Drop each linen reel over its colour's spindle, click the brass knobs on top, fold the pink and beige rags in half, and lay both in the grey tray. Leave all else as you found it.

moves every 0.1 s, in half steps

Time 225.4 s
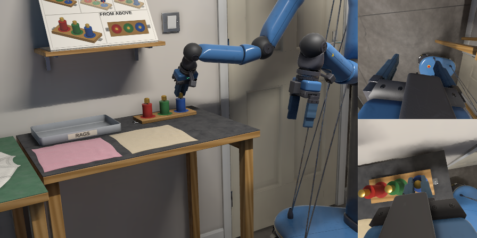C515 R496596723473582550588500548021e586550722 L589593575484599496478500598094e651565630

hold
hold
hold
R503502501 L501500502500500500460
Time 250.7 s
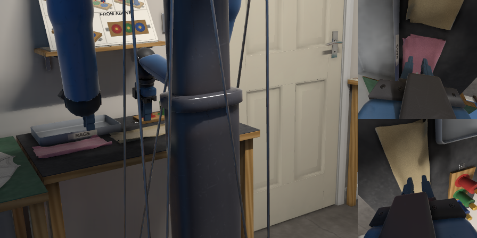C515 R462603648492598516455483588024e517561579 L414603623493599515545517413024e434559538

R436500426 L438502429499502503500
R436502426 L437502427
R437502427 L437504427
R435502428 L436504430
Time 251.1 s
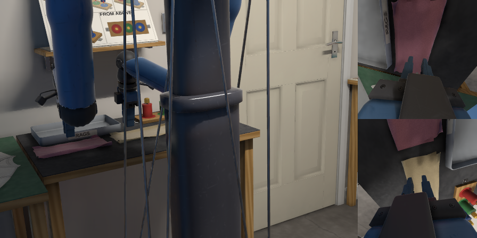C515 R450604634492598516455483588024e515561574 L402604609492598516544517412024e433562526

R435502428 L436502430
R438502429 L439502431500500500500
R444502435498502501500 L445502437
R454500450 L457500451
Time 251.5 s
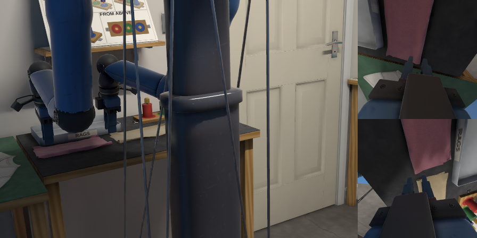C515 R435604617493599515456483588024e510561571 L387604593493598516544518412024e433564518

R470500466 L473500467
R486500483 L485500485
R495500496 L495500496
hold
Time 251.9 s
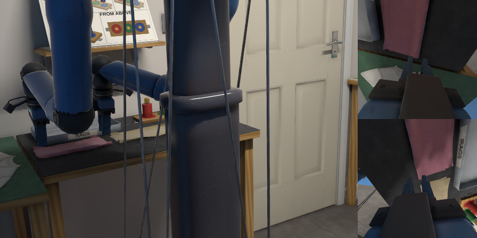C515 R432604613492599515456483588024e508560571 L385604590493598516544517412024e433564516

hold
hold
hold
R503514510494500497510 L499516507494500497510
R504530520487500493500 L500532516487500493500
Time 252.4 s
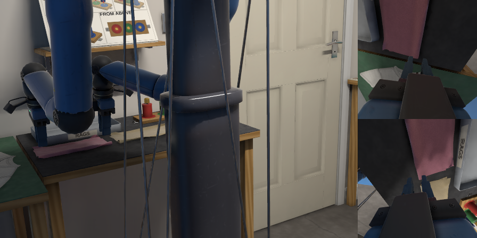C515 R432606614493599513456485588024e507560572 L385606590493599514545515412024e432564517

R502540520484500493500 L500540516482500492500
R501544511484500491500 L500544512482500492500
R500538504487500493500 L500538504487500493500
R500528500492500498500 L500528500493500495500
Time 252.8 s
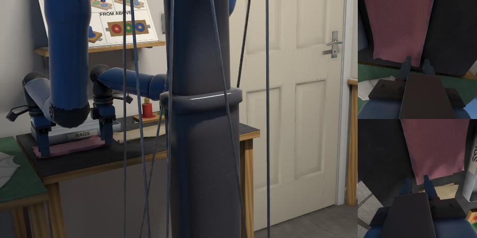C515 R432615617499600502455498589034e502557576 L385615593499600501545501411034e428562525

R504520498 L501518497
R502514499499500498500 L501514497
R500508500 L502510499
R500506500500500500500
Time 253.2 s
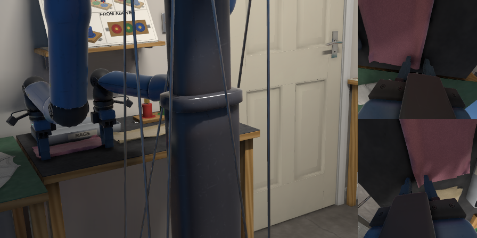C515 R433618617500600500455500589034e501557577 L385618593500600501545501411034e428562525

hold
hold
R500504500500500500466 L502506499497500499466
hold
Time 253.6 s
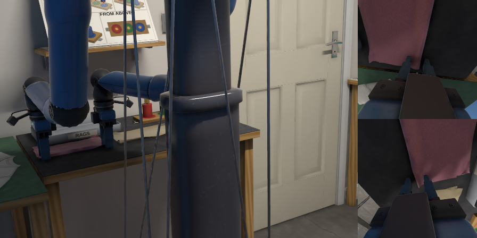C515 R433618617500600501455499590032e502557577 L385618593499600500545501411033e428562525

hold
hold
R503506496
hold
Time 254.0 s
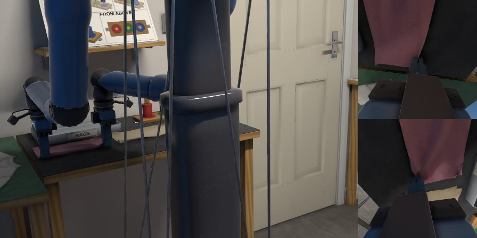C515 R432618617499600501455499590002e502557577 L385617593500600501545501411002e428562526

hold
hold
R498480505506500503500 L494482501506500503500
R494454515516500507500 L490458510516500509500
R491436521524500510500 L487438518523500513500
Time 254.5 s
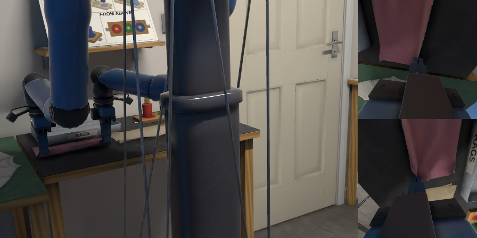C515 R431613619496600506455493589002e503558576 L384613594497600507545507411002e429563524

R489430522527500512500 L489428522526500513500
R489426529527500512500 L489424529528500514500
R491426537527500512500 L489424538528500514500
R490426549528500514500 L490426549526500513500
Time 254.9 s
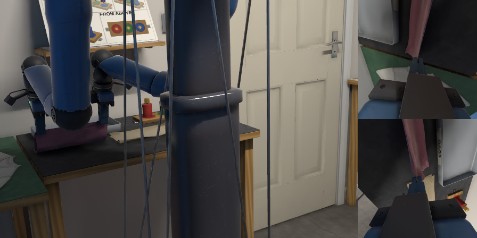C515 R429597625487596526457470585002e506559573 L381597601487595527543530415002e430563521

R494430560528500514500 L495432557527500515500
R513450573526498513500 L514450567527498515500
R528474580526494513500 L530474575526494513500
R518500583522494511500 L520500578521496509500
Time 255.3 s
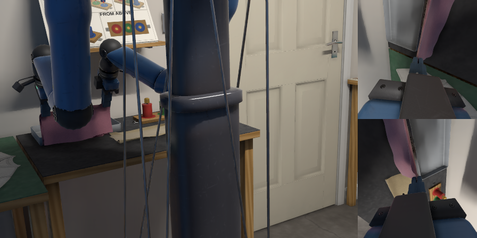C515 R430586638478588542460452578002e509560574 L383586613478588542540548422002e432563523

R497520582516498507500 L498520579516498507500
R474532578512500505500 L475532575513498507500
R463536573509500504500 L462536571509500504500
R461536567507500505500 L461538567506500503500
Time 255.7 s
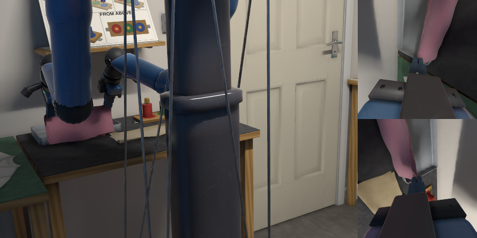C515 R427592658472581552461441571002e506558580 L380592633472581552539559429002e429561531

R464538563506500503500 L464540563506500503500
R471540555504500503500 L470540553505500504500
R475540546 L474540544
R477542540 L477542540
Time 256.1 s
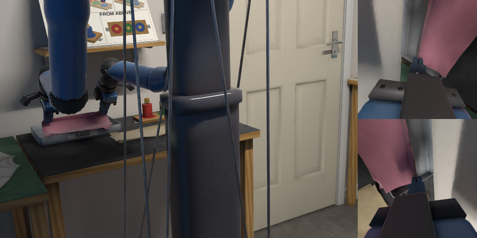C515 R421600671471579554462439569002e499552588 L373600645471579554538561431002e424556541

R477544540 L474544540
R477544540 L476546539
R476544539 L477546538
R480540534 L479542532
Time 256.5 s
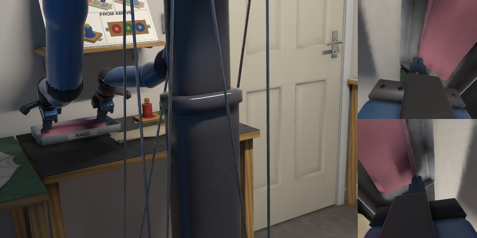C515 R415610680471579554462439569002e490544597 L368610655471579554537562431002e419550551

R485532527 L482532526
R493516513 L491518512
R498504501 L496506502
hold
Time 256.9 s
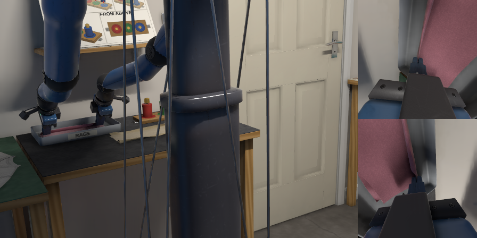C515 R413615684471579554462439569002e485536603 L366615658471579554537562431002e416545557

hold
L499500498
hold
R500500500500500500528 L500500500500500500528
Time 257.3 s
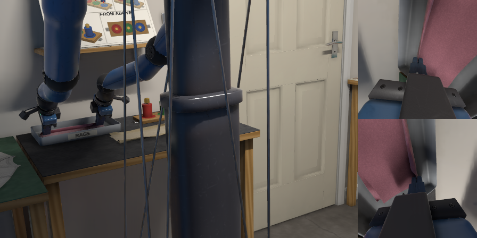C515 R413615684471579554462439569002e485535603 L366615658471579554537562431002e416545557

hold
hold
hold
hold
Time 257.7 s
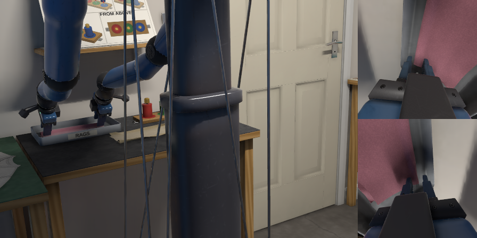C515 R413613684470578554463438569029e485535603 L366613659470578555537563431030e416545557

R502514499499500498500
R504502495 L503504494
R508480486 L507482484
R512458480 L511458478
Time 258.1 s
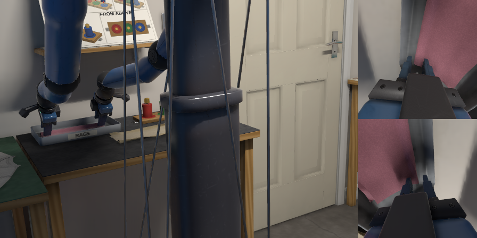C515 R414612683471579554462438569030e488540600 L367613657470579554537562431030e417547554

R517442468 L516442471
R525444454497500499500 L526442456497500499500
R533456436493500495500 L536454437493500495500
R540470423487500493500 L541470425487500493500
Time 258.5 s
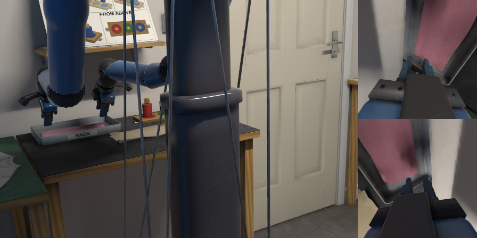C515 R419600673472581552461441571030e496550591 L372600647472581552538559429030e422554544

R548482417486500492500 L547482419484500493500
R557490421486500492500 L557490421484500491500
R568494428484500491500 L571494429484500491500
R580498442484500491500 L582498446484500493500
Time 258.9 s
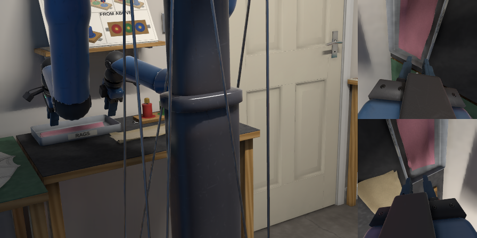C515 R432597656477587543458451577030e507558581 L385597630477588542542548423030e429560533

R591506462484500493500 L590506464484500493500
R598512478484502493500 L597512481486500492500
R600516491486502492500 L600514491486502492500
R600516495486502492500 L600514495486502492500
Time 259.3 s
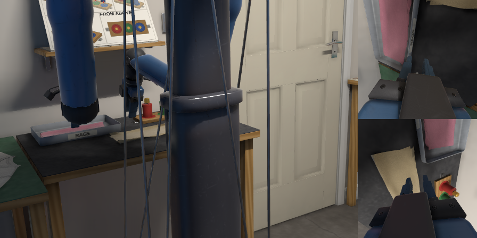C515 R453598650482593533456462581030e518562575 L405599624482593533544538418030e435562529

R600516495486502492500 L598514496486502492500
R597514494487500493500 L598514496486500492500
R599514493487500493500 L598514496487500493500
R597514494486502492500 L597512497487502493500
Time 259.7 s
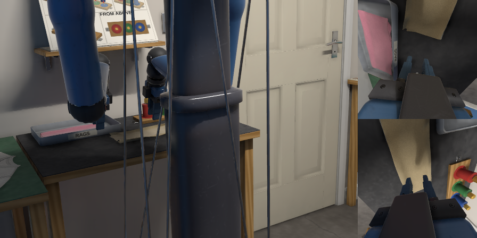C515 R472601649486596525455471585030e526564570 L425601624487596525545528415030e439561532

R594514496486502492500 L594512496487502493500
R580512497490500494500 L580512497489502492500
R554508498494500497500 L554508498493500495500
R530504497495500496500 L529504498496500497500
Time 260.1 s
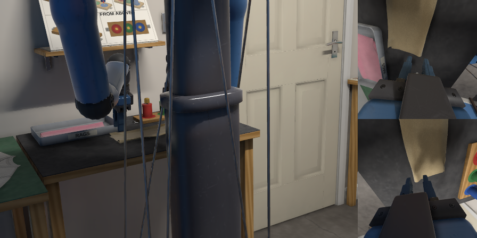C515 R491604648490598516454481587030e530564568 L443604623491598516545519413030e443560535

R512500498 L512500498
L503500501499500498500
hold
hold
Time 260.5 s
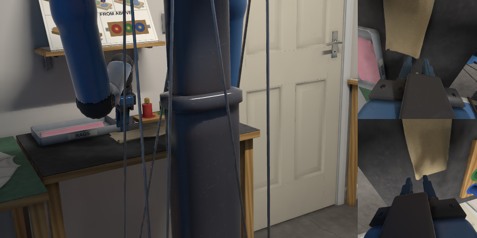C515 R494604648492599515454483587030e530564568 L446605623492599515546517413030e443560536

L500498500
hold
hold
R503516505494500497504 L502516504494500497504
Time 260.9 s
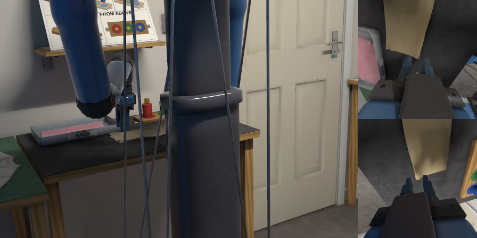C515 R494604648492599515454483587030e530564568 L446604623492599515546517413030e443560536

R507534508487502493500 L504534507487500493500
R506542506484502491500 L504544507484500491500
R502544504484500491500 L503544505484500491500
R500536500487500493500 L501534502487500493500
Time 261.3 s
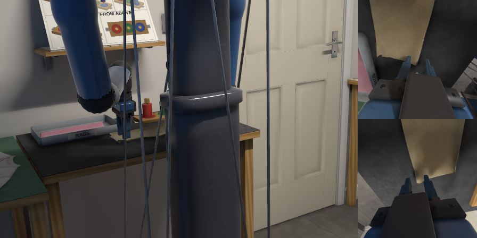C515 R495612649497600505454494589034e528563574 L447612624497600505546506412034e443557542

R502524499494500497500 L502524499493500495500
R501518497 L501520497
R499516498499500498500 L501516497
L500508500
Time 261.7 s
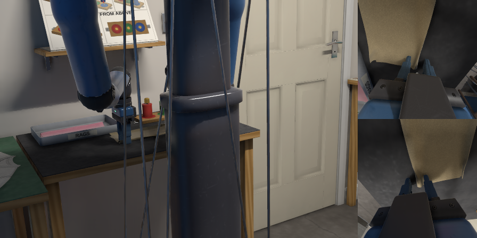C515 R495618649500600501454500589034e527563576 L447618624500600501546500411034e443556544

R500506500 L500506500
hold
hold
R499506503498500501466 L499506503497500499466
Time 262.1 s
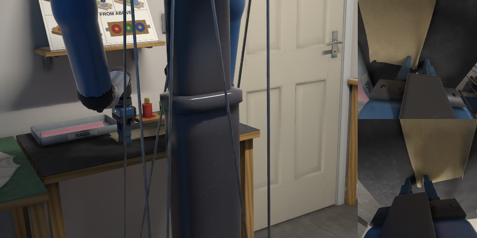C515 R495618649500600501454499589034e527563576 L447618624500600501547501411034e443556544

R497506506 L497506504
R495506507 L495506507
R497506506 L495506507
hold
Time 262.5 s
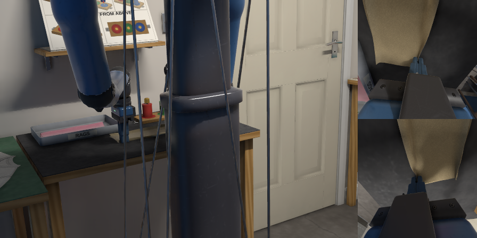C515 R494617650500600501454499589003e526563577 L446618626500600500546500411002e442555546

R499510503
hold
hold
R496488509507500505500 L494482510509500504500
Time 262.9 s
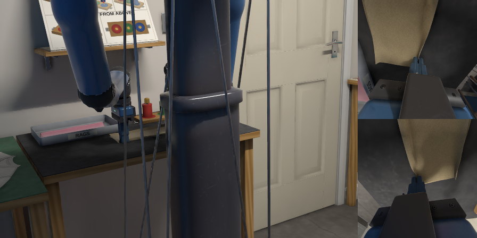C515 R494616650500600501454499589003e526563577 L446617626500600501547501411002e442555546

R491464516516500509500 L492458518516500509500
R488446520522500511500 L488440520523500513500
R486432519526500513500 L486432519526500513500
R477428517527500515500 L476428518526500513500
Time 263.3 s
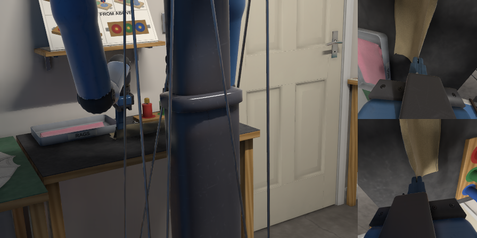C515 R491604655490598518455479587002e528564573 L443604631491598519546521413002e443558541

R466430517526500513500 L466430517524500514500
R450434516523500513500 L450434516523500513500
R438438516522500511500 L437440514522500511500
R427446508519500510500 L427448508519500510500
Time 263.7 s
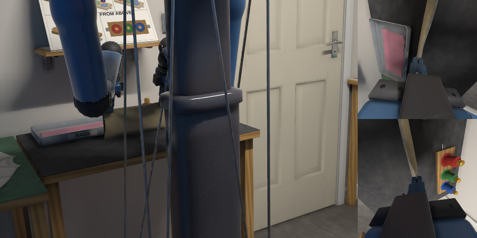C515 R481591658483593533457463582002e527564572 L433591633483593533543537418002e441559537

R418458497517498511500 L418458497517500511500
R413474484514498508500 L414474481514498508500
R411486471509500504500 L413486470510498506500
R410496465506498503500 L412496464507498505500
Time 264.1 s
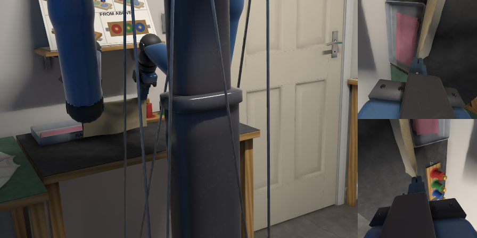C515 R459584654478588543459452577002e522563573 L412584629477587543541549423002e437561531

R410502465507498505500 L411502462506498503500
R409504468507498505500 L412504464506498503500
R410506474507498505500 L413506470507498505500
R416512496507498505500 L416514493507500505500
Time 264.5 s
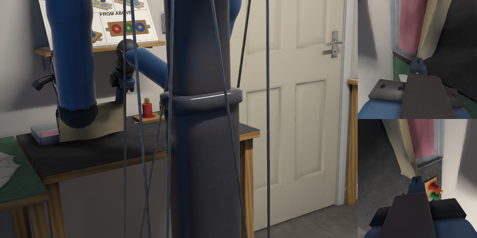C515 R439586648475584548460446574002e515562573 L392586622475585547541553426002e434563524

R426520523507498505500 L425522521507500505500
R440528549507500505500 L439528547507498505500
R456532565507500505500 L455532564507498505500
R464534568507500505500 L464534568507500505500
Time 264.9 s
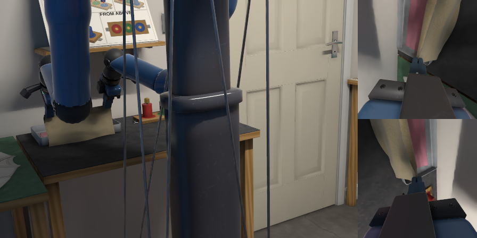C515 R427592659472581552461441571002e507558579 L379592633472581551539558429002e429561530

R468536566507500505500 L468534566507500505500
R472536557 L472534557506500503500
R477534549503500501500 L476534547
R479536546 L478536544
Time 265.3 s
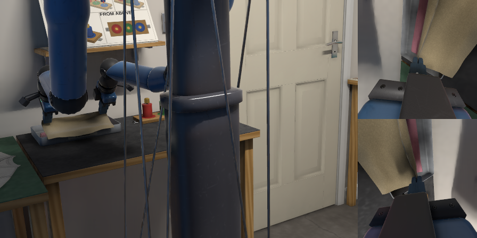C515 R420600671471579554462438569002e499553587 L373600645471579554538561431002e424557540

R481538545 L478538544
R482540546 L479540546
R481540545 L480538543
R483534539 L484534536
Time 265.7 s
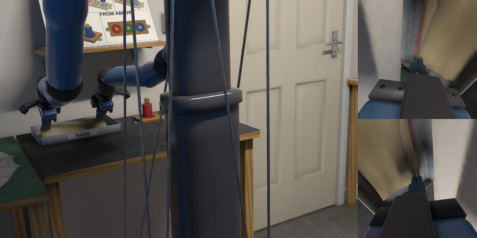C515 R415608679471579554462438569002e491545596 L368608653471579554538561431002e419551550

R488526532 L487526530
R496514518 L494514517
hold
hold
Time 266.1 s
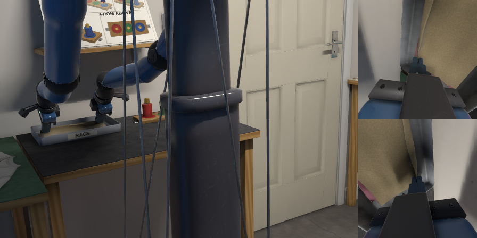C515 R413612683471579554462438569002e487539601 L366612658471579554538561431002e417546556

R502498499
hold
hold
R500500500500500500528 L500500500500500500528
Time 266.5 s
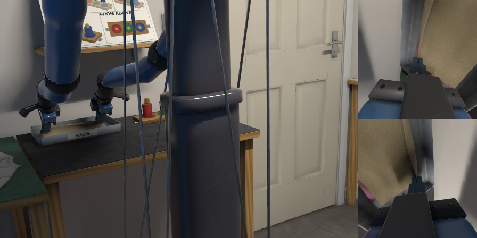C515 R414612683471579554462438569002e487539601 L366612657471579554538561431002e417546556

hold
hold
L500498500
hold
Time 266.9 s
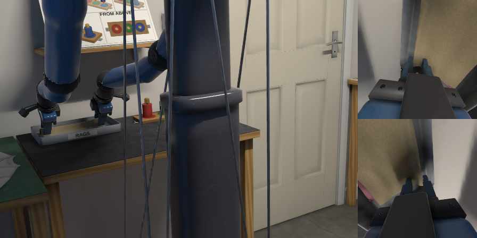C515 R414612683471579554462438569030e487539601 L366612657470579554538562431030e417546556

hold
hold
hold
R500500500
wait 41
R502496499 L501496497
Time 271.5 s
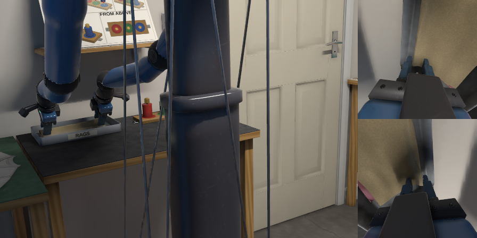C515 R414612683471579554462438569030e487539601 L366612657470579554538562431030e417546556

R508474489 L507474487
R513450474 L514450476
R523442458499500498500 L523442460
R531446444496500497500 L531446444497500499500
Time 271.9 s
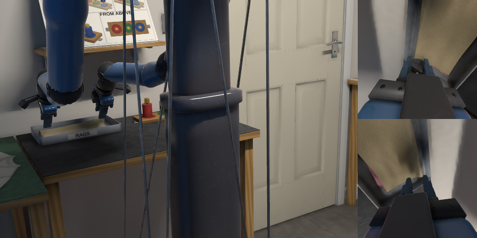C515 R417602677471579554462439570030e493547594 L370602651471579554538561431030e420552548

R539456426494500497500 L540456428493500495500
R546466413491500496500 L547466415490500494500
R548472410490500494500 L550474409488500495500
R550476409489500492500 L550476409487500493500
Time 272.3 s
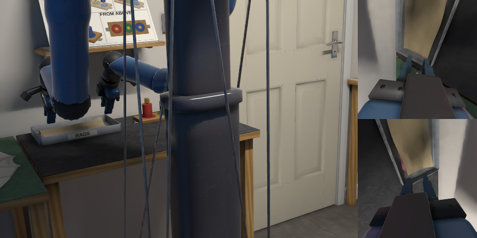C515 R427594658474584548460445573030e504556582 L380594632474584548540555427030e427560534

R550476409487500493500 L550476409487500493500
R548476412490500494500 L549476414490502494500
R536482432493500495500 L537482434491502496500
R523490455494500497500 L524490457494500497500
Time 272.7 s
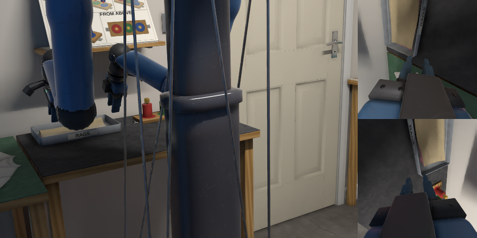C515 R437589641477587543458451577030e513561573 L389589615477588542542548423030e433563522

R512496480 L512496480
L503500494
hold
hold
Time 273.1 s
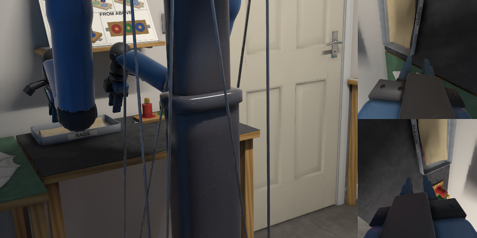C515 R438589640477588542458453577030e514562572 L390589614478588541542547423030e434564520

hold
hold
hold
hold
hold
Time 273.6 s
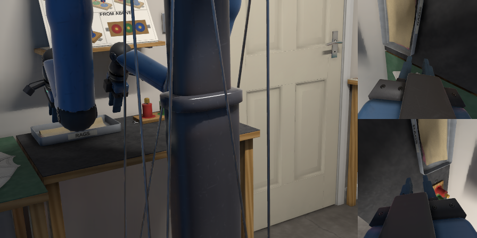C515 R438589640477588542458453577030e514562572 L390589613478588541542547423030e434564520

hold
hold
hold
hold
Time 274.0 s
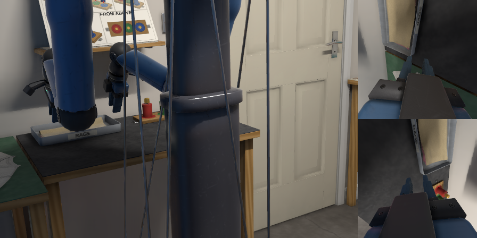C515 R438589640477588542458453577030e514562572 L390589614478588541542547423030e434564520

hold
hold
hold
hold
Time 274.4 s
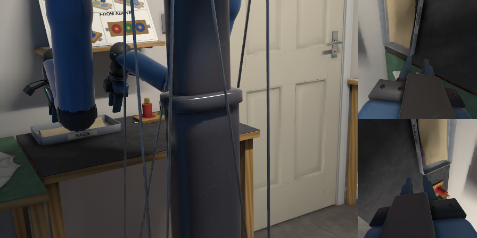C515 R438589640477588542458453577030e514562572 L390589614478588541542547423030e434564520

done
